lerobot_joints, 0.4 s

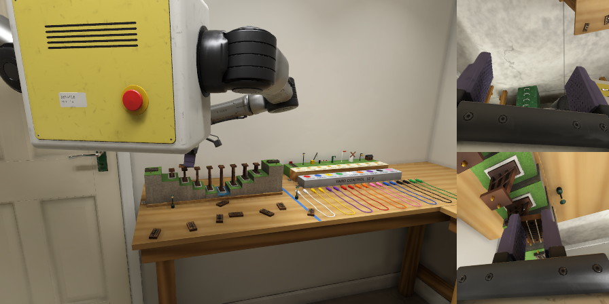R joints 79 16 -102 96 -99 68 -19, 464 26 160, -3 14 -99, -98 -20 0, 23. L joints 16 125 11 116 133 -98 28, 302 410 602, 0 0 -100, 0 -100 0, 94. Torso joints 652. Base. Camera -502 -285 444, 96 16 -24, 16 -99 0
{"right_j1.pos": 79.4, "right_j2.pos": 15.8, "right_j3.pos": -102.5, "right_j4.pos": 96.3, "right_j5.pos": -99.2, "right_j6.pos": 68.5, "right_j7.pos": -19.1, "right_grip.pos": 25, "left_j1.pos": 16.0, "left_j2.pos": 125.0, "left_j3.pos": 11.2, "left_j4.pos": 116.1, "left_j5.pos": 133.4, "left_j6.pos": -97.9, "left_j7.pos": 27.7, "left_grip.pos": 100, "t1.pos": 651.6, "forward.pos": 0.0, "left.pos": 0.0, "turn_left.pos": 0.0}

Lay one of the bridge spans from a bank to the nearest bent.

{"right_j1.pos": 79.1, "right_j2.pos": 4.4, "right_j3.pos": -100.8, "right_j4.pos": 85.7, "right_j5.pos": -95.6, "right_j6.pos": 70.5, "right_j7.pos": -29.5, "right_grip.pos": 0, "left_j1.pos": 16.1, "left_j2.pos": 124.9, "left_j3.pos": 11.2, "left_j4.pos": 116.2, "left_j5.pos": 133.4, "left_j6.pos": -97.9, "left_j7.pos": 27.7, "left_grip.pos": 100, "t1.pos": 651.6, "forward.pos": 0.0, "left.pos": 0.1, "turn_left.pos": 0.0}
